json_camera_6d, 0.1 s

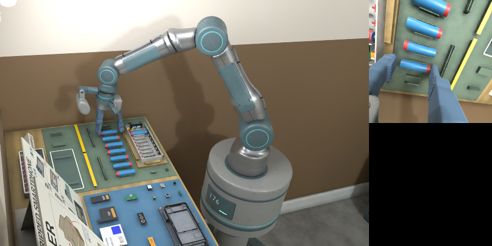R -321 30 1577, -24 83 50, -89 1 -45, 71. Base. Camera 958, 13 -82 -55
{"arm": {"position": [-0.321, 0.030, 1.577], "rotation": [0.379, 0.554, -0.741, -0.895, 0.015, -0.446], "gripper": 0.071}, "base": [0.000, 0.000, 0.000]}

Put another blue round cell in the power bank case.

{"arm": {"position": [-0.321, 0.030, 1.578], "rotation": [0.379, 0.554, -0.742, -0.895, 0.016, -0.445], "gripper": 0.060}, "base": [0.000, 0.000, 0.000]}
